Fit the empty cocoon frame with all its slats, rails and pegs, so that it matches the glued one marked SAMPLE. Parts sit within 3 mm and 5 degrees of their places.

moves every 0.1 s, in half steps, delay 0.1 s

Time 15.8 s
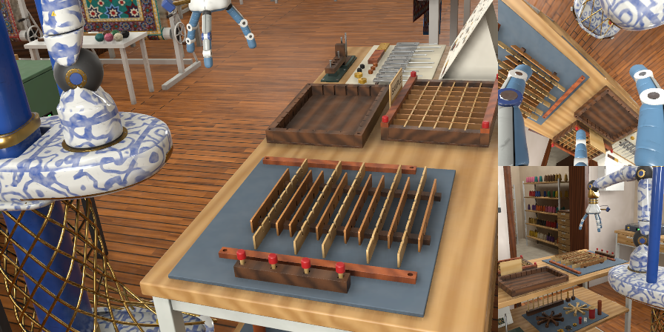C526 R472591584499600501519500598142t500418647i571541647m429541647e393513598

hold
R500500500500522500500t500506500i495497500m505497500
R500500500500556500500t500512500i490494500m510494500
R500500500500578500500t500511500i490494500m510494500
R500500500500584500500t500509499i491495499m509495499
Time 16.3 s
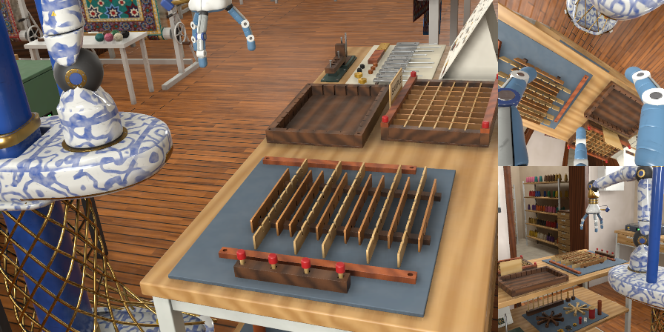C526 R472591585499600501543500590130t500427647i563536647m437536647e393513598

R500500500500584500500t500506500i491495500m509495500
R500500500500586500500t500505500i490495500m510495500
R500498500500586500500t500506500i490494500m510494500
R500498500500586500500t500507500i490494500m510494500
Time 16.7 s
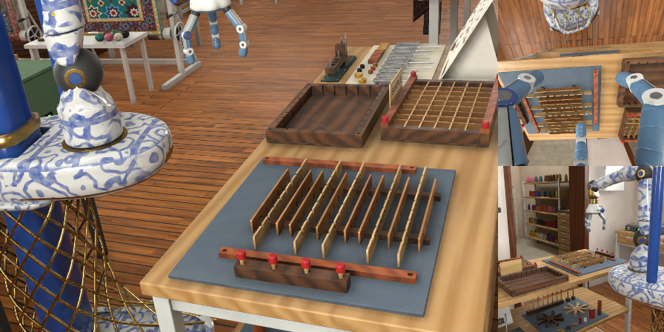C526 R472591585499600500588500548107t500435647i552530647m448530647e393513598

R500500500500584500500t500508500i490494500m510494500
R500500500500584500500t500508500i490494500m510494500
R500500500500564500500t500508500i490494500m510494500
R500500498500530500500t500508500i490494500m510494500
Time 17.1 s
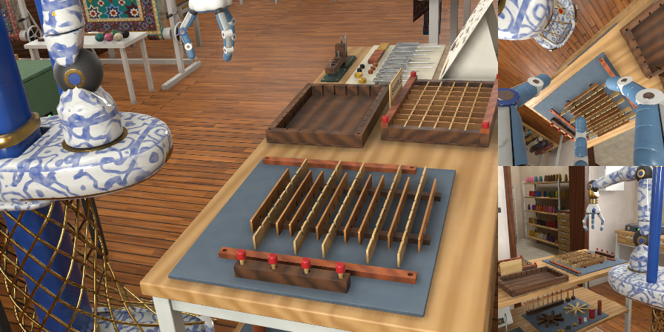C526 R472591585499600500599501489083t500445647i540523647m460523647e393513598

Rt500509500i489494500m511494500
Rt500510500i489494500m511494500
Rt500512500i489494500m511494500
R498496500t500512500i489494500m511494500
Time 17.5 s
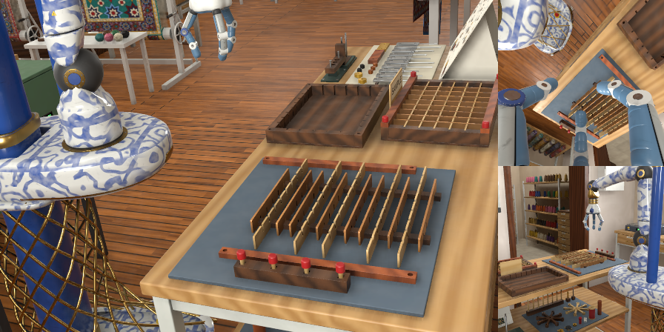C526 R472591584499600500598501482056t500456647i528516647m472516647e393513598

R500486500t500512500i489493500m511493500e498486498
R500470500t500513500i493496500m507496500e498470498
R500460500t500513500i495497500m505497500e500458500
R500460500t500513500i496498500m504498500e500458500
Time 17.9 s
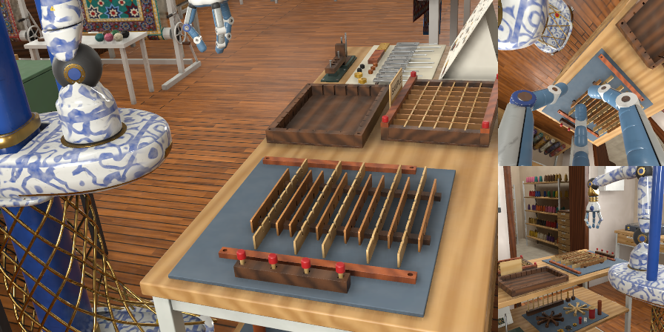C526 R472587584499600500598501482029t500472647i517510647m483510647e393510598

R500470500t500503498i494496497m506496497e500468500
Rt500502499i498499499m502499499e500484500
Rt500502500i497499499m503499499
Rt500512496i488494494m512494494
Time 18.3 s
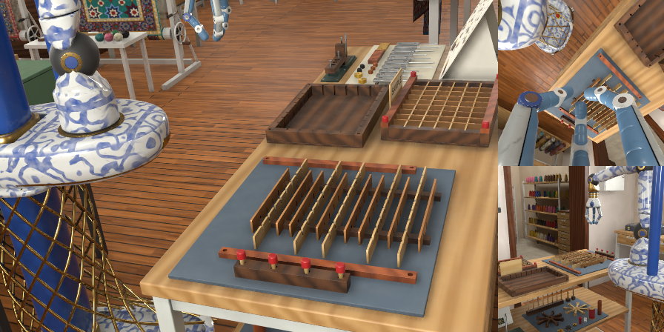C526 R472582584499600500598501482017t500480646i513507646m487507646e393504598

Rt500519491i478487485m522487485
Rt500501501i504502502m496502502
Rt500494504 B501500499
B506501495
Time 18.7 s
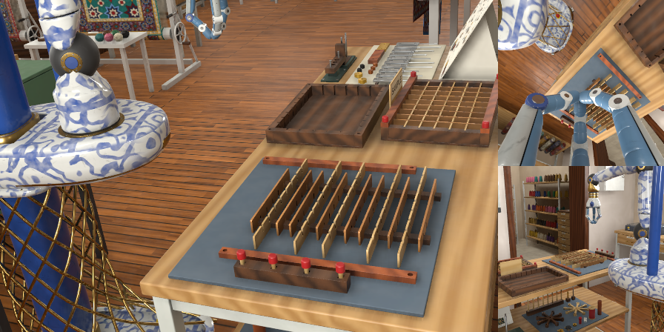C526 R472582584499600500598501482008t500487645i510505645m490505645e393504598

B515503487
B524504478
B532505470
B538506464
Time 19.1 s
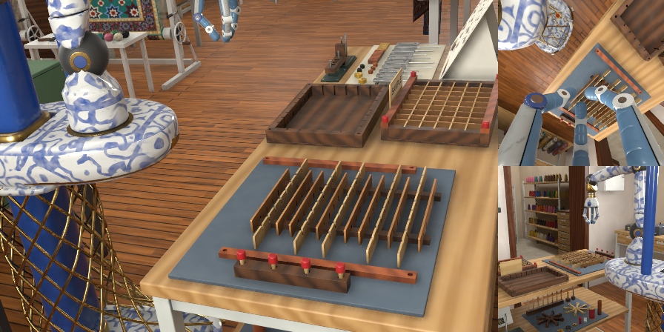C526 R478582580499600500598501478016t500484646i514508647m486508647e398504597

B542507461
B543506461
B540506464
B535506468
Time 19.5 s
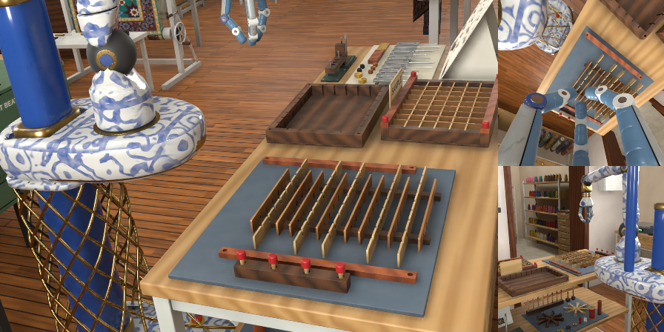C526 R493582567499600500595501467016t500484646i514508647m486508647e415504594

R498498502 B528505474
B520503482
hold
hold
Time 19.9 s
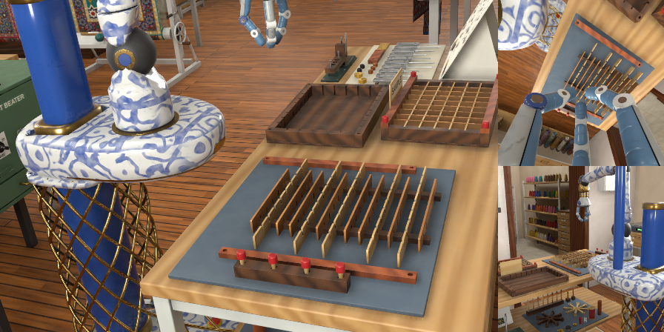C526 R501582559499600501592501461016t500484646i514508647m486508647e426504590

hold
hold
hold
hold
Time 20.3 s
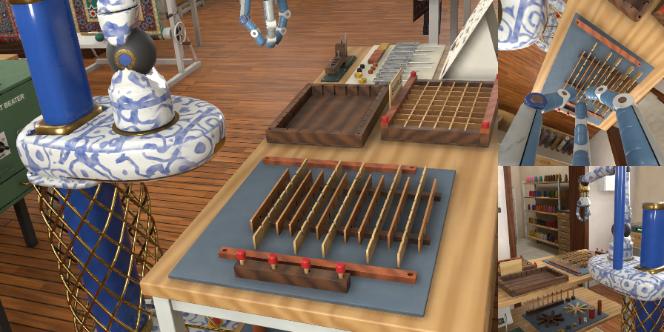C526 R501582559499600500592501461016t500484646i514508647m486508647e427504590

R499526492
R500556480
R502580472
R501592468
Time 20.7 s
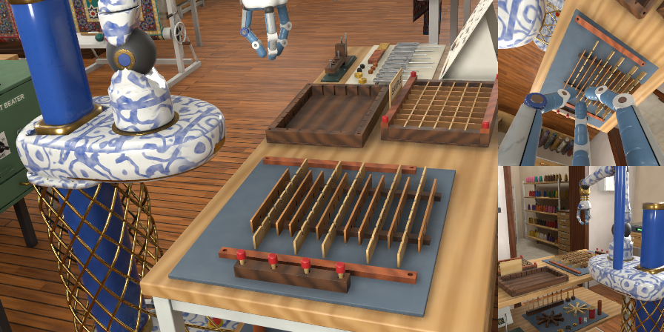C526 R501592556499600501592501461016t500484646i514508647m486508647e431504589

R501598466
R501600466
R501600466
R501598466
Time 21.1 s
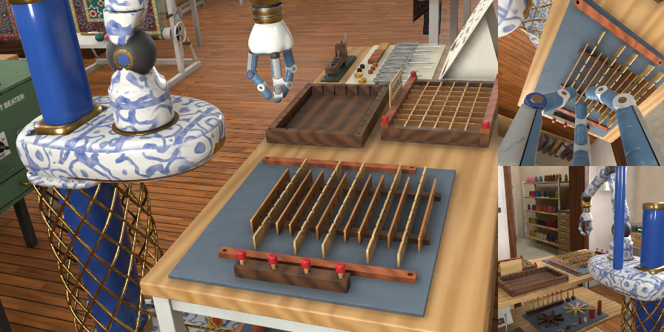C526 R501613549498600501592502461016t500484646i514508647m486508647e443506586

R501598464
R499598464
R499598466498498498500
R501594468
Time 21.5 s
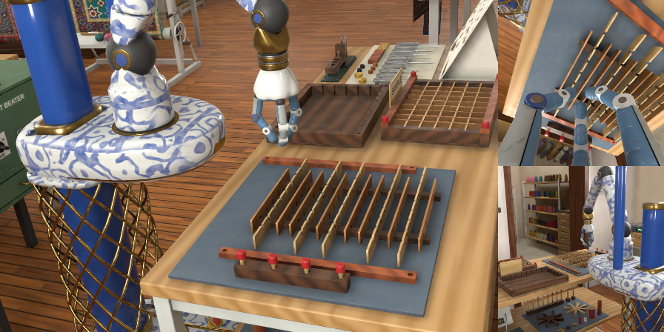C526 R500634542498600500592502461016t500484646i514508647m486508647e458512579

R502580476
R501558486
R499530494
hold
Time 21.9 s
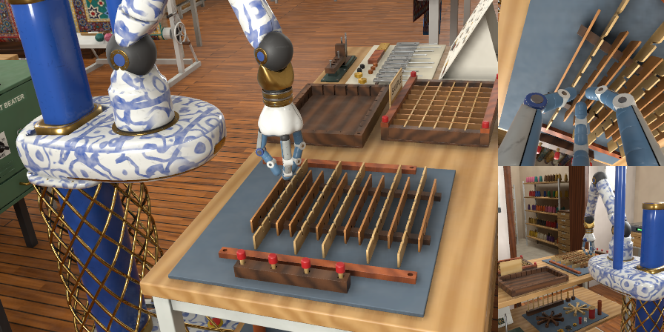C526 R500647538499600500592501462016t500484646i514508647m486508647e466518573

R500502500
hold
R498504500
R496518502500502498500
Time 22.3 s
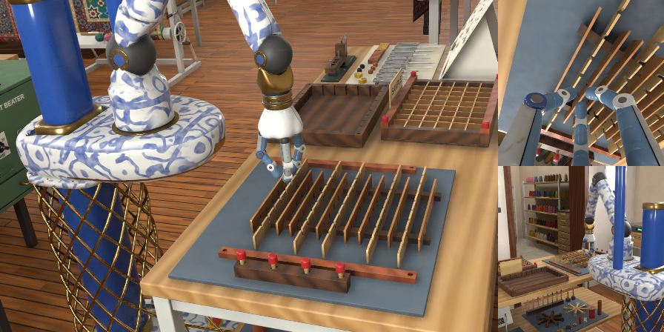C526 R500647538499600500592501462016t500484646i514508647m486508647e466518573

R494536503
R494544503500502498500
R494544503
R496536500
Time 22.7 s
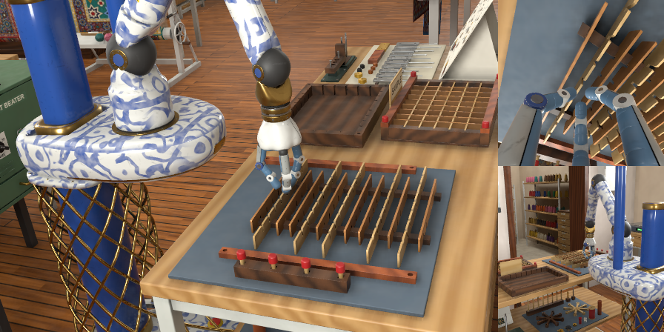C526 R499655539500600500592500460016t500484646i514508647m486508647e469521570

R498530500
R500518500
hold
hold
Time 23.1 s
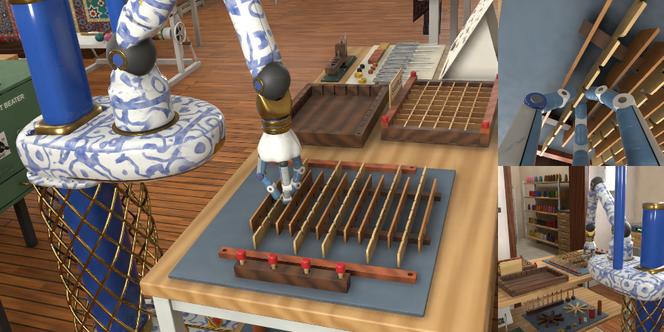C526 R499660539500600500592500460016t500484646i514508647m486508647e472524567

Rt500502500i497498500m503498500
Rt500505500i495497500m505497500
hold
Rt500505500i495497500m505497500
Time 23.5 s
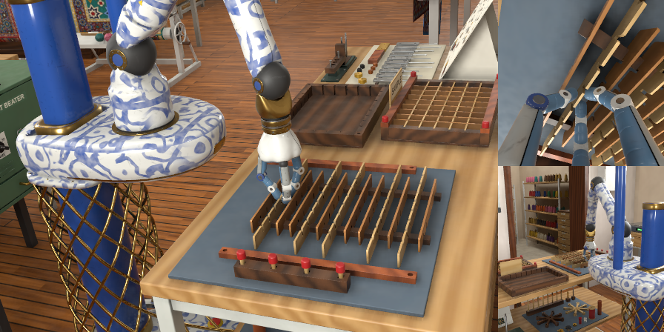C526 R499660539500600500592500460009t500487647i511506647m489506647e472524567

Rt500499500i495497500m505497500
Ri500499499m505497499
Rt500504498i496497497m504497497
Rt500513495i489493493m510494493
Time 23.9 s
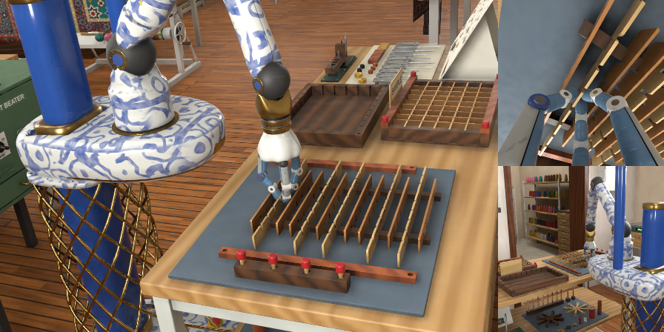C526 R499660539500600500592500460004t500487647i508504647m494504647e472524567

Rt500517492i481489488m517490487
Rt500517491i480488486m519488486
hold
hold
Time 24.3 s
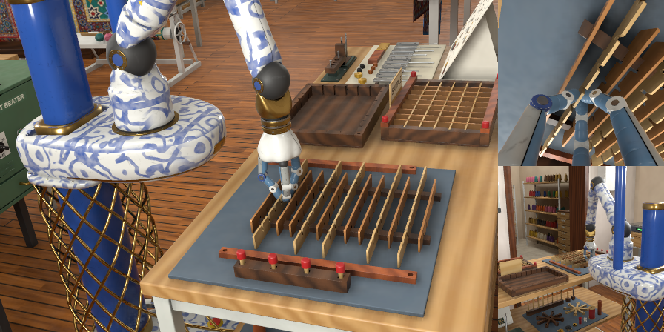C526 R499660539500600500592500460000t500489646i506504646m495504646e472524567

R498476500
R500452502
R505432512
R512428525
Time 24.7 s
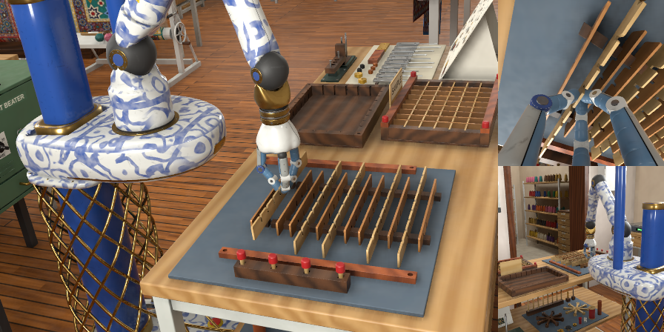C526 R499654539501600500592499460000t500489646i506504646m495504646e470522569

R527440552
R541462579
R550482596
R553492602
